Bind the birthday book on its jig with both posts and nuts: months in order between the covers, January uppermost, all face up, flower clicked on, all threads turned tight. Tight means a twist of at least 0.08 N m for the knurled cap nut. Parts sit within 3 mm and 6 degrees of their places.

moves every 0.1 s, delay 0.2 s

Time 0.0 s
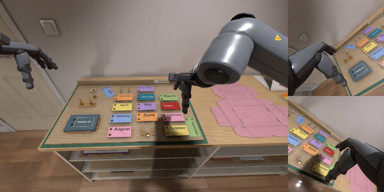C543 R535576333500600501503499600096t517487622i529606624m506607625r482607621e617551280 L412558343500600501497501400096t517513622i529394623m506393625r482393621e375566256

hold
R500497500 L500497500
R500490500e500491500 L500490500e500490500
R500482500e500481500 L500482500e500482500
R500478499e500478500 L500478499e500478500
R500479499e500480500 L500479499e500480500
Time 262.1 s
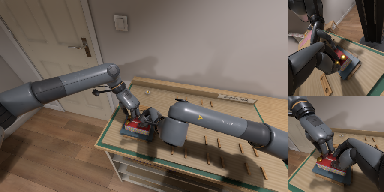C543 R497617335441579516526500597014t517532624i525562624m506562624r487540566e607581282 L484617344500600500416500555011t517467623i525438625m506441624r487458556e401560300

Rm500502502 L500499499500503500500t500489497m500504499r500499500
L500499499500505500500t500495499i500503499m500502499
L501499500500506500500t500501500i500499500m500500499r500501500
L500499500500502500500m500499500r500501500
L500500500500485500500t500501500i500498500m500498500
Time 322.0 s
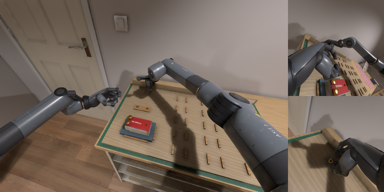C543 R510627407500600500491500600008t518529607i525563609m506544575r487540566e563568310 L472600355596510473473499404006t517469608i525438609m506456575r487460567e384585263

L502499502494495496500
hold
hold
hold
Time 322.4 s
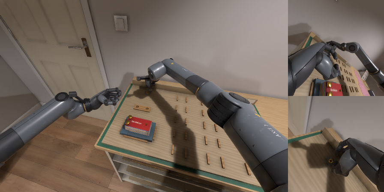C543 R510627407500600500491500600008t518529607i525563609m506544575r487540566e563568310 L473599356598501482482490402006t517469608i525438609m506456575r487460567e384588260

R500505499500503500500
R500509497500505500500
R500512497500504500500
R500512498500503500500
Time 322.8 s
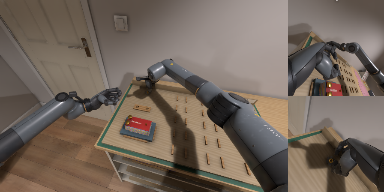C543 R510629407500600500494500600008t518529607i525563609m506544575r487540566e563568310 L473599356598500482482490402006t517469608i525438609m506456575r487460567e384588260

R500511499
R500508500
R500504500
R500501500
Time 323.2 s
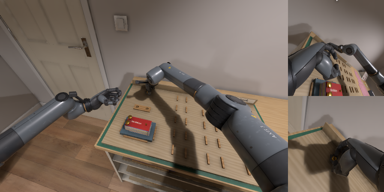C543 R509633406500600500498500600008t518529607i525563609m506544575r487540566e562570310 L473599356598500482482490402006t517469608i525438609m506456575r487460567e384588260

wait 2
Rt500504500i500496500
R500501500
Ri500496500
Rt500503500i500496500
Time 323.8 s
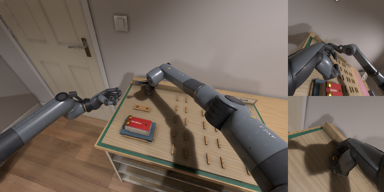C543 R509634406500600500498500600007t517530607i525563609m506544575r487540566e562570310 L473599356598500482482490402006t517469608i525438609m506456575r487460567e384588260

Rt500498500i500499500
Rt500501499i500498499m500499498r500500499
Ri500498498m500500497r500500497
Rt501503499i500498499
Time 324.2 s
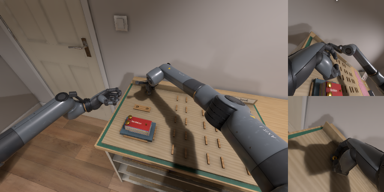C543 R509634406500600500498500600002t517533608i525559609m506544575r487540566e561570310 L473599356598500482482490402006t517469608i525438609m506456575r487460567e384588260

Rm500500497r500500497
Rm500500497r500500497
Rt500501500m500500497r500501498
hold
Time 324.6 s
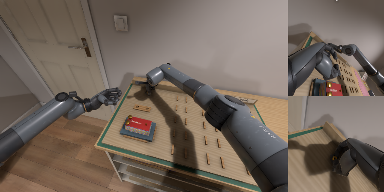C543 R509634406500600500498500600002t517532607i525558608m506544572r487540564e561571310 L473599356598500482482490402006t517469608i525438609m506456575r487460567e384588260

R500498500
R500492500
R500486500
R501482500t501502499
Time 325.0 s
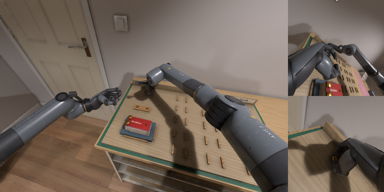C543 R509634406500600500498500600002t517532607i525558608m506544569r487541561e562570310 L473599356598500482482490402006t517469608i525438609m506456575r487460567e384588260

R500485499
R500493500t500502499
Ri500498500
R500500500
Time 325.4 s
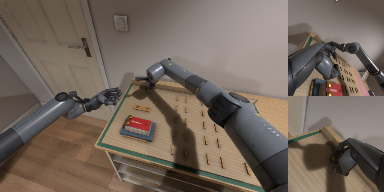C543 R509627406500600500498500600002t518533607i525558608m506544569r487541561e563568310 L473599356598500482482490402006t517469608i525438609m506456575r487460567e384588260

hold
hold
hold
R501497498499501502500
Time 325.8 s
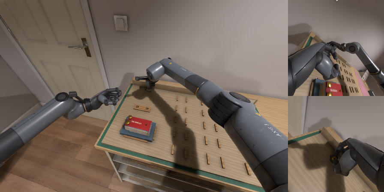C543 R509627406500600500498500600002t517533607i525558609m506544569r487541561e563568310 L473599356598500482482490402006t517469608i525438609m506456575r487460567e384588260

R502493496497503504500
R503488494495506508500 L500500500
R504485492494508511500
R505484490493509513500
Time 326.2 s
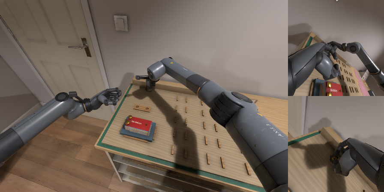C543 R510626405497600498500502600002t517533607i525558609m506544569r487541561e565567310 L473599356598500482482490402006t517469608i525438609m506456575r487460567e384588260

R505486490492510514500
R505487490492510514500
R506489490492510514500
R505491490491510515500e514510493
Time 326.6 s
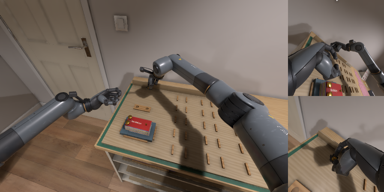C543 R511620402480598491510511599002t517533607i525558609m506544569r487541561e572568309 L473599356598500482482490402006t517469608i525438609m506456575r487460567e384588260

R505491490491510515500e513510493
R506492490492510514500e514510492
R506493490492510514500
R505495489492510514500
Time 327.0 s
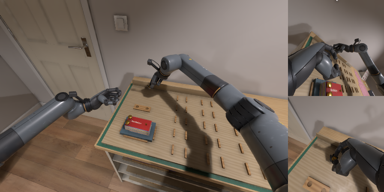C543 R512615397455588484522529593002t517533607i525558609m506544569r487541561e578571306 L473599356598500482482490402006t517469608i525438609m506456575r487460567e384588260

R505494489492510514500
R505495489492510514500
R506495489492510515500
R505495489492510515500
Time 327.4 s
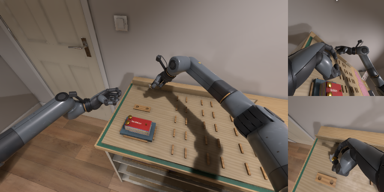C543 R513612392435574483529545585002t517533607i525558609m506544569r487541561e584576302 L473599356598500482482490402006t517469608i525438609m506456575r487460567e384588260

R505496489492510514500
R505496488492510514500
R505496488492510514500 L501500500
R505495487492510515500 L505500503
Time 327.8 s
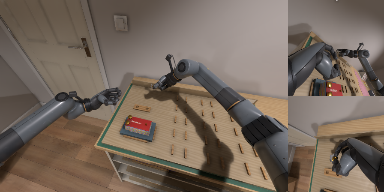C543 R515610387418556487529561574002t517533607i525558609m506544569r487541561e590581297 L473599356598500482482490402006t517469608i525438609m506456575r487460567e384588260

R505495487492510515500t501502500i500497498 L511500506
R505495487492510514500 L521502512
R505496486492510514500 L530503518
R505495485492510514500 L537503523
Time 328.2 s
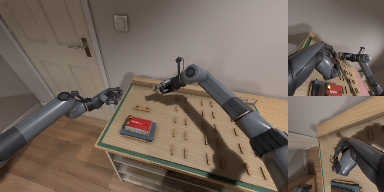C543 R516607382406535496525575562002t517533607i525558609m506544569r487541561e596587289 L475599358598500482482490402006t517469608i525438609m506456575r487460567e385588262

R505494484492510514500 L540503524
R505493483492510514500 L541503523
R504494482493508513500 L539502520e522499531
R503494486495506510500 L533502513e517496524
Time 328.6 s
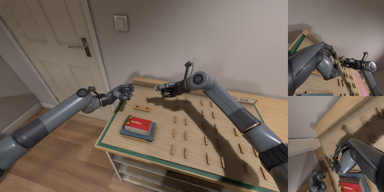C543 R518604377402517506518585550002t517532608i525557608m506544569r487541561e600593280 L488600365598500482482490402006t517469608i525437609m506456575r487460567e393591275

R502496491497504506500 L527501507e512496517
R501498495 L523501502e508496512
L521501498e506495510
L518500497
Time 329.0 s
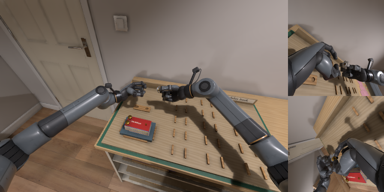C543 R520601370402501517508591540002t517532608i525557608m506544569r487541561e603596273 L505601373598500482482490402006t517469608i525437609m506456575r487460567e401591285

L514500498
L507500498
hold
L499500500
